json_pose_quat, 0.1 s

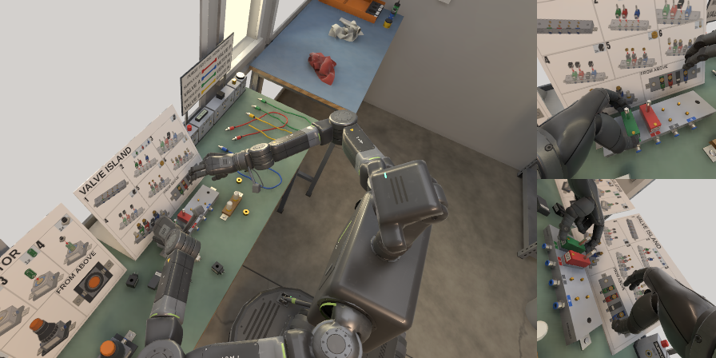R 556 -158 107, 51 6 -85, 62 66 42, 69, tips 15 5 124, 23 89 126, 6 89 126, -10 40 66, -21 39 59. L 537 26 58, -2 -48 -88, -100 0 2, 51, tips 14 -14 125, 23 -80 125, 6 -80 126, -10 -43 56, -22 -41 51. Base. Camera 195 440 1065, 14 -59 -79, -88 -44 17
{"right": {"position": [0.556, -0.158, 0.107], "rotation": [0.231, 0.391, 0.880, 0.139], "gripper": 0.069, "thumb": [0.015, 0.005, 0.124], "index": [0.023, 0.089, 0.126], "middle": [0.006, 0.089, 0.126], "ring": [-0.010, 0.040, 0.066], "little": [-0.021, 0.039, 0.059]}, "left": {"position": [0.537, 0.026, 0.058], "rotation": [0.183, 0.685, -0.684, 0.170], "gripper": 0.051, "thumb": [0.014, -0.014, 0.125], "index": [0.023, -0.080, 0.125], "middle": [0.006, -0.080, 0.126], "ring": [-0.010, -0.043, 0.056], "little": [-0.022, -0.041, 0.051]}, "base": [0.000, 0.000, 0.000]}

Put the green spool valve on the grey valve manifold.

{"right": {"gripper": 0.070, "thumb": [0.015, 0.004, 0.124], "ring": [-0.010, 0.040, 0.065]}, "left": {"position": [0.536, 0.026, 0.060], "rotation": [0.184, 0.684, -0.685, 0.168], "gripper": 0.053, "thumb": [0.015, -0.013, 0.125], "index": [0.023, -0.081, 0.125], "middle": [0.006, -0.081, 0.126], "little": [-0.021, -0.041, 0.051]}}
